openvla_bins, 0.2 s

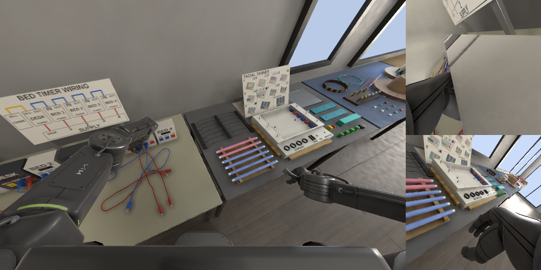R 379 188 586, -10 55 83, 71 -55 45, 27, tips 13 19 104, 17 59 105, 3 59 105, -11 59 102, -23 62 91. L -373 78 789, -5 66 75, 95 -19 23, 10, tips 13 -27 105, 20 -49 107, 3 -51 106, -11 -44 101, -23 -43 92. Base. Head 0 50. Camera 705, 0 -64 -77

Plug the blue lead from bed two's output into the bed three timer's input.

128 128 128 128 128 128 88 128 128 128 128 128 128 128 128 128 128 128 128 128 128 128 127 126 130 138 125 131 0 129 126 126 128 129 127 128 129 128 128 129 128 128 128 128 128 128 128 128 128
